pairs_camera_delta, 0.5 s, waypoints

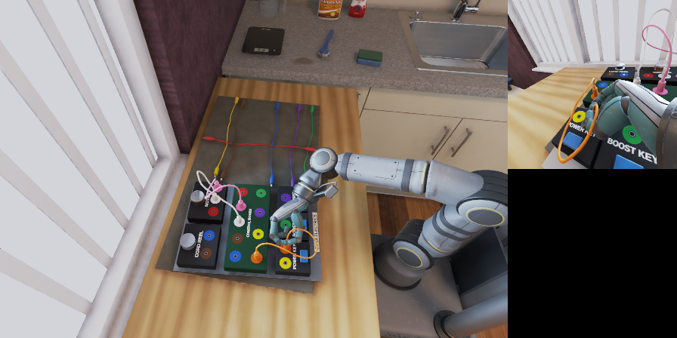R 76 179 688, 5 100 -6, -100 5 1, 0, tips 15 31 90, 16 43 90, 6 36 59. Base. Camera 1623, -1 -61 -79

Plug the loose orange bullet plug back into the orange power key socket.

position x=+0 y=+5 z=+8 rotation rx=-0.1 ry=+0.3 rz=-0.2 grip=+1 thumb thumb_x=-1 thumb_y=+0 thumb_z=+1 index index_x=-1 index_y=+1 index_z=+2 middle middle_x=+0 middle_y=+1 middle_z=+1 | base forward=+0 left=+0 turn_left=+0.0
